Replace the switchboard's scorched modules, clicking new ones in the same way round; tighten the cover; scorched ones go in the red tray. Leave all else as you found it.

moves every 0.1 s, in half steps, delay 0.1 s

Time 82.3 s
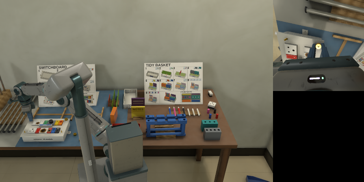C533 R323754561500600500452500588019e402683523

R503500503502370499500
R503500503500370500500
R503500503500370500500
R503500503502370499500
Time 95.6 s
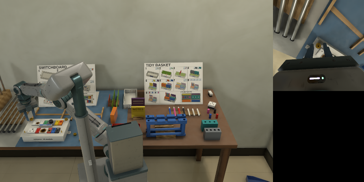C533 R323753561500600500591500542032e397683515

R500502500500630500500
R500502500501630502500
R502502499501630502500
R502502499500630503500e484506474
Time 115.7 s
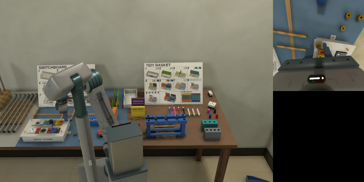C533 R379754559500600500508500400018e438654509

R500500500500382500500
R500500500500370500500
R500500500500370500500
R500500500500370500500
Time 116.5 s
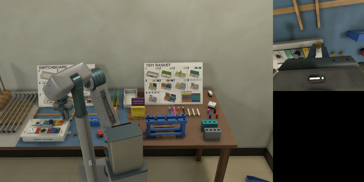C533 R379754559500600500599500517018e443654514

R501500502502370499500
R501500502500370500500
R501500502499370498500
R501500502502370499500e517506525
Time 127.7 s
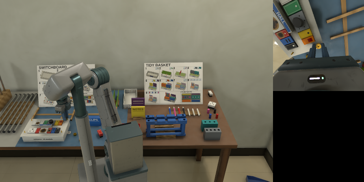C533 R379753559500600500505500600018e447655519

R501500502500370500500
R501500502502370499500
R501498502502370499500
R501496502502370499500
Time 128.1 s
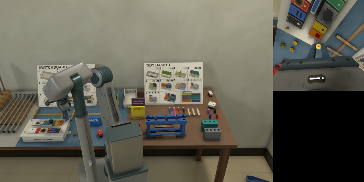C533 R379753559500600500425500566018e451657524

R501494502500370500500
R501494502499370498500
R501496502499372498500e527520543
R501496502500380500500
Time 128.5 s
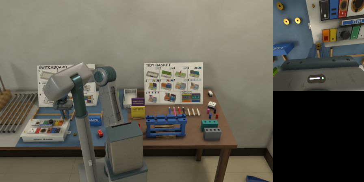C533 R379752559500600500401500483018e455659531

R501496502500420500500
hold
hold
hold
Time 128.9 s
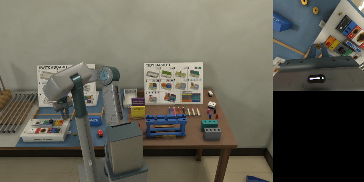C533 R379752559500600500420500440018e458661535

R503484500
R503470495500508500500
R516462472500538500500
R524466444500572500500
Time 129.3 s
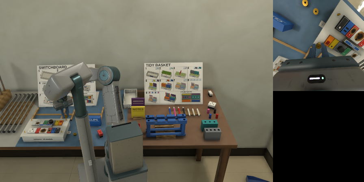C533 R380747558500600500415500448018e459659530

R534476424500602500500
R538488420500618500500
R540498419500626500500
R537502419500626500500
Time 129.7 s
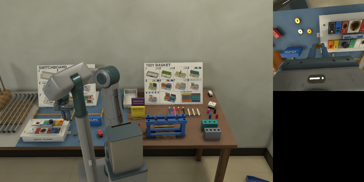C533 R388744542500600500402500522018e459649506

R536514420498626501500
R535530428498626501500
R527550445500626500500
R518566462500622500500
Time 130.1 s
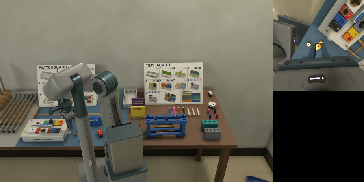C533 R394750528500600501454499589018e458646487

R509578480498606501500
R504578492498586501500
R500562500500552500500
R498544501500522500500
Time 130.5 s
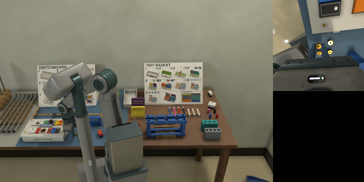C533 R396765525500600500512500599018e457648500

R500522500
R500508500500500500514
hold
hold
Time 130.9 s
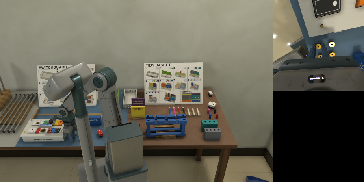C533 R395767525500600500514500599032e456648503

hold
hold
hold
R500488500
R500472500500502500490
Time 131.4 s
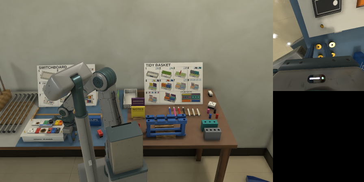C533 R395767525500600500514500599032e456648502

R498444501
R490424503500498500500
R461414516500496500500
R431422530500494500500
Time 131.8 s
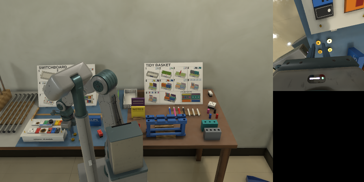C533 R393753526500600501514499599022e458646492

R403450542499492498500e479522617
R388478549500492500500
R379498554500492500500
R381502550500490500500
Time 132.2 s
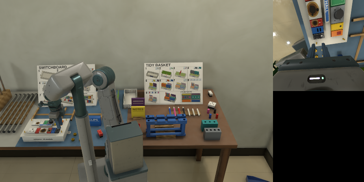C533 R372746536500600500508500600022e450653516

R393502543500492500500
R409502537501494502500
R436502526501496502500
R460502517501496502500
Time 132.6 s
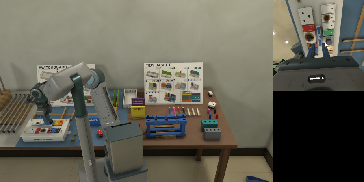C533 R353747543500600500503500600022e437663529

R482500509
hold
R500500500
hold
hold
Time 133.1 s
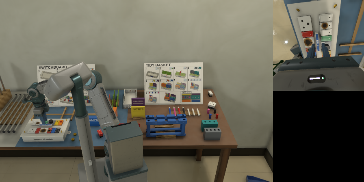C533 R351747544500600500502500600022e435665530

R500514497
R499528496
R499536496
R499534498
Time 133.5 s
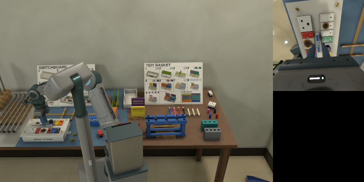C533 R351751544500600500502500600022e434665531

R499522498
hold
hold
R500498500500500500478
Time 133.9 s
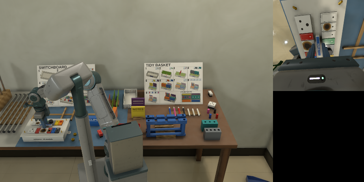C533 R351754544500600500502500600022e433666532

hold
R500500500
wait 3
R501486502
R501470502
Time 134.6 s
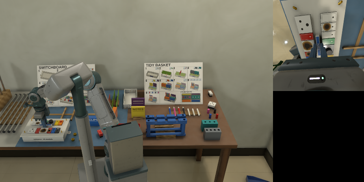C533 R351754544500600500502500600011e433666532

R500446503
R499432514
R493440552
R487460595e489532540
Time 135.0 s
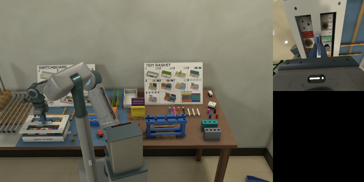C533 R350743546500600500502500600011e434665530

R482484628
R480496637
R480508637
R480522632
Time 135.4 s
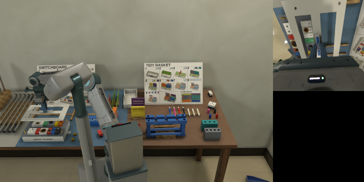C533 R347740570500600500502500600011e428676542

R483556606
R487584573
R495588538
R499570514
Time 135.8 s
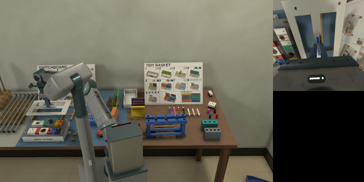C533 R344752590500600500502500600011e422689549

R500548500
R499536498
R500520500
R502506499500500500515
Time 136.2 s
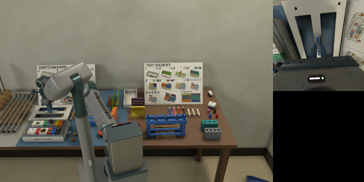C533 R344762590500600500502500600011e422691551

hold
hold
hold
hold
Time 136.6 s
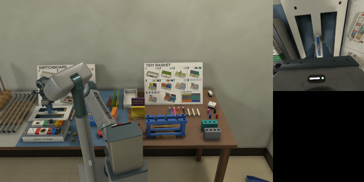C533 R344762590500600500502500600026e422691551

hold
R500486500
R499468498500500500532e503496500
R500436490
R504416473
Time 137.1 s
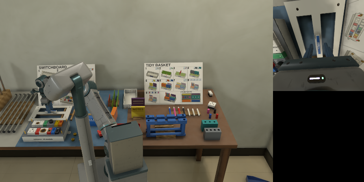C533 R344756590500600500502500600058e422690550

R508416434
R514438396
R517468371
R517488362
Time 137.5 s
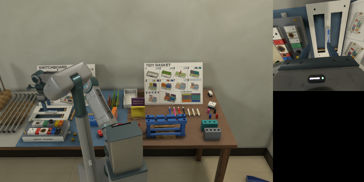C533 R346743572500600501502499600058e428676541

R517500358e534442447
R518502360
R515508372
R513518392
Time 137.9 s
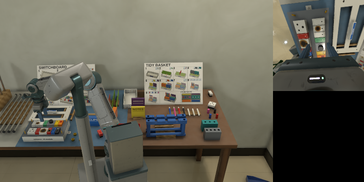C533 R349744544500600501502499600058e434665530

R509526431
R504528466
R501520492
hold
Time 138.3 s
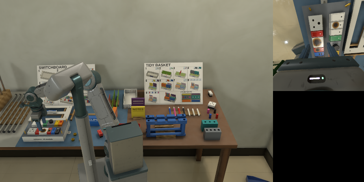C533 R350749535500600500502500600058e434663527

R500500500
hold
hold
R500512500
R500524500
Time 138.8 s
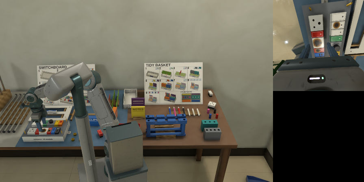C533 R350749535500600500502500600058e434663527

R500538500
R502540499
R500536500
R500528500
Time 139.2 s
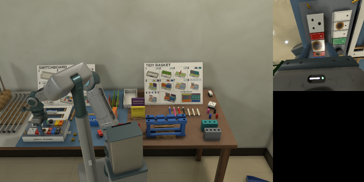C533 R350757535500600500502500600058e432665529

R500516500
hold
R502510499500500500500
R502510499500500500460
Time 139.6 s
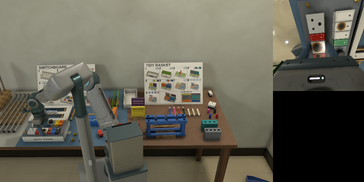C533 R350758535500600499502501600058e432665530

R500508500497500500460
R500506500492500499460
R500506500487500500490
R500504500483500501490
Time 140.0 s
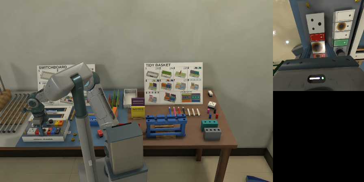C533 R350757535500600497502503600049e432666531

R501504502482500499490
R501504502484500500500
hold
hold
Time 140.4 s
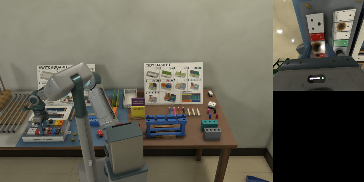C533 R350757535499599488502512599049e433668534

hold
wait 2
R502502499504500499500
R502496499512500498500
R502490499517500499500
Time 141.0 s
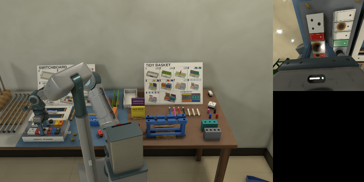C533 R350757535500600492502508600049e433667532

R500484500517500502500
R500488500511500501500
R500494500
hold
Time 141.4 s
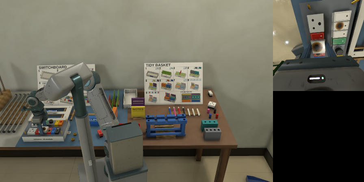C533 R350755535499600500502500600049e433664528

hold
R500488500e503500503
R500474500502498499500e506498501
R503450500502490499500
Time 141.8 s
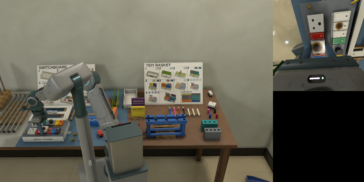C533 R350753535500600500502500600049e433664529

R505428496500478500500
R516410479500456500500
R530408461499438498500
R541432446499430498500
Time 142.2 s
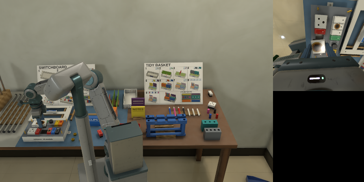C533 R353736531500600500475500597049e439659524

R546464442499432498500
R536488453500448500500
R525496467500466500500e522490490
R511500486499484498500
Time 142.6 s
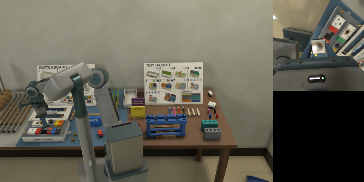C533 R360732521500600500441499581049e447655519

hold
hold
B500500499
R500500500 B499500495
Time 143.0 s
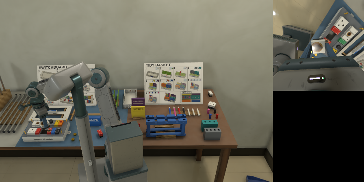C533 R361732521500600500439500579049e447655520

B497500487
B495500475
B493500464
R501500502 B491500454
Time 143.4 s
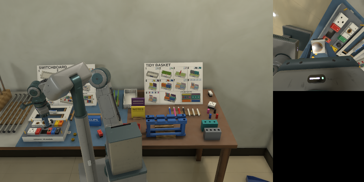C533 R364732525500600500444500583049e450655519

B489501446
R501498502 B488501438
B487501431
R501500502 B485501425
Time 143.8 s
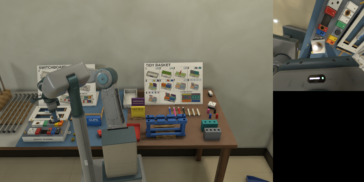C533 R376732537500600500458500591049e460655517

B484501419
B483501414
B483502411
B482502409
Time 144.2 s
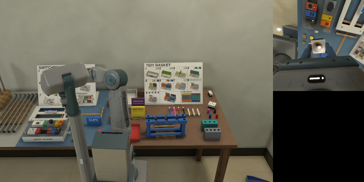C533 R395732550500600500479500598049e472655512

B482502409
B482502411
B483502412
B483502416
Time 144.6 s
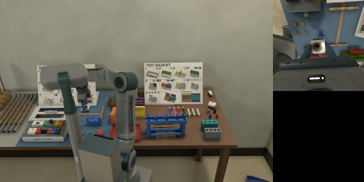C533 R419732559500600500504500600049e484655503

B484502420
B485501427
B487501433
B488501441
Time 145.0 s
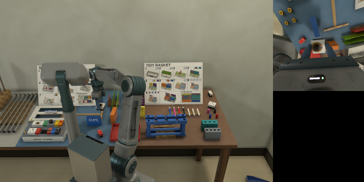C533 R440732562500600500525500597049e492655494

B490501448
B491501458
B493501468
R497498500 B495501478
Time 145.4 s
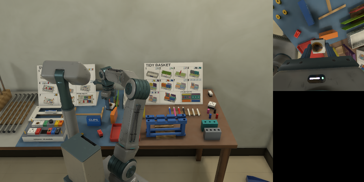C533 R453732562500600500537500593049e496655487

B498501488
B503501493
R500500500 B515500488
B530500475
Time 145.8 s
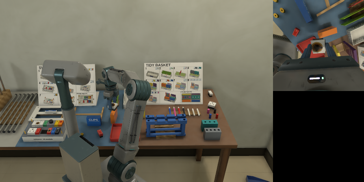C533 R456731562500600500539500592049e498655487

R504502502 B545499459
B556498448
R503500500 B562497442
B563497443
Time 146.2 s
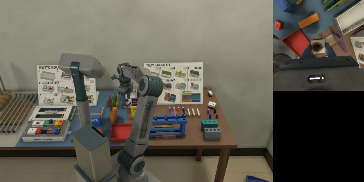C533 R486732577500600500550500587049e518655497

B559497447
B550497455
B537498466
R499498498502500499500 B521499481
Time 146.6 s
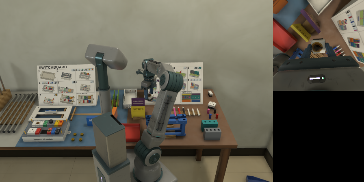C533 R519732588499600499561501579049e540655504

R496498498
hold
hold
hold
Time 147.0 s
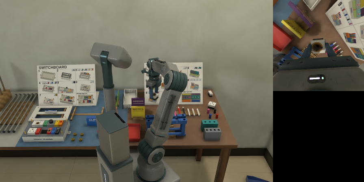C533 R521732588500600500561500579049e541655504

hold
hold
R500488500
R500474500
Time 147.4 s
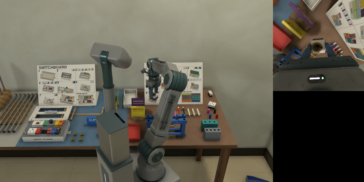C533 R521731588500600500561500579049e541655504

R499448498
R499428498
R502416499
R502418499
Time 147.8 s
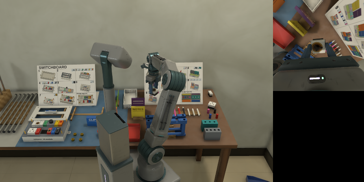C533 R521718588500600500561500579049e538653502

R502438499
R499460498
R500482500
hold
